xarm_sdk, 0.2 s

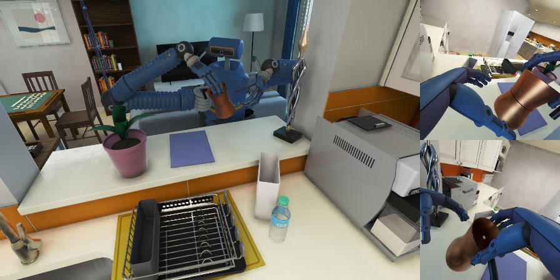R 303 -391 415, 29 35 -89, 91 -38 14, 90, tips 14 -3 146, 23 103 143, 5 102 143, -11 97 138. L 370 -290 366, -48 -70 -53, -86 50 12, 116, tips 15 27 139, 23 -111 142, 6 -111 142, -10 -112 137. Camera 1040 -1094 755, -64 56 -52, 68 73 -4
right.set_servo_cartesian([302.7, -391.1, 414.7, 171.0, -25.6, 71.4])
right.set_gripper_position(659)
right.move_thumb(13.8, -2.6, 145.7)
right.move_index(22.9, 102.6, 142.9)
right.move_middle(5.2, 102.3, 143.4)
right.move_ring(-11.2, 97.5, 138.4)
left.set_servo_cartesian([370.3, -289.9, 365.8, 167.2, -57.3, -109.6])
left.set_gripper_position(850)
left.move_thumb(15.1, 26.9, 138.8)
left.move_index(23.0, -110.9, 142.2)
left.move_middle(6.0, -110.9, 142.1)
left.move_ring(-10.5, -111.5, 137.4)

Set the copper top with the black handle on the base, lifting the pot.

right.set_servo_cartesian([303.5, -392.5, 414.8, 171.0, -25.8, 71.4])
right.set_gripper_position(548)
right.move_thumb(16.7, 36.2, 146.6)
right.move_index(20.4, 69.7, 141.8)
right.move_middle(6.6, 84.4, 142.7)
right.move_ring(-10.0, 92.5, 138.6)
left.set_servo_cartesian([369.8, -289.3, 365.9, 167.2, -57.3, -109.7])
